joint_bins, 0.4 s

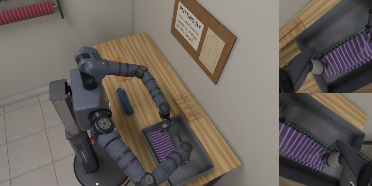R joints 71 65 -88 96 83 -69 28, 467 -337 72, -54 5 -84, 84 10 -53, 0, tips 20 48 121, 16 60 126, 4 48 122, -12 49 122, -27 51 109. L joints 72 -1 -91 79 68 -80 92, 443 -144 73, -51 -18 -84, -84 -10 53, 0, tips 15 -46 121, 17 -59 126, 4 -56 125, -13 -50 121, -28 -52 109. Torso joints 700. Base. Camera 109 -787 1414, 16 59 -79, 97 -25 1

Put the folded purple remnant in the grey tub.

125 112 127 103 133 126 118 0 128 128 128 128 128 128 128 128 128 128 128 128 128 128 128 126 123 126 101 138 137 106 0 128 128 128 128 128 128 128 128 128 128 128 128 128 128 128 127 128 128 128
